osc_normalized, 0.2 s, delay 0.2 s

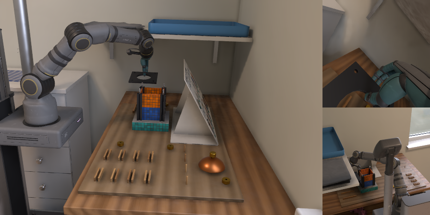R 454 332 1006, 0 6 -100, -3 100 6, 24, tips 13 20 105, 20 57 105, 5 57 105. Base. Camera 630 -1106 1344, -6 94 -34, 100 7 3

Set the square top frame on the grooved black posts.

[0.107, -0.287, -0.036, -0.061, -0.004, 0.000, 0.77, 0.000, 0.000, 0.000, 0.000, 0.000, 0.000, 0.000, 0.000, 0.000, 0.000, 0.000, 0.000]
